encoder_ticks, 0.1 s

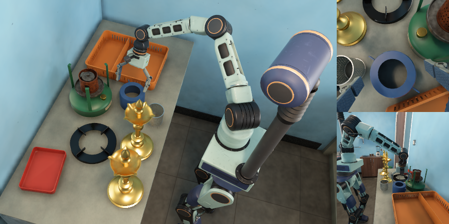R joints 51 64 51 81 -28 59 -95, 574 -104 137, 0 38 -93, 100 5 2, 136. Torso joints 435. Base. Camera 50 813 1417, 19 -55 -81, -89 -45 10
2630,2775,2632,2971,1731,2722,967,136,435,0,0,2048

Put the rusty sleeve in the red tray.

2629,2737,2647,2943,1775,2750,1024,128,435,0,0,2048
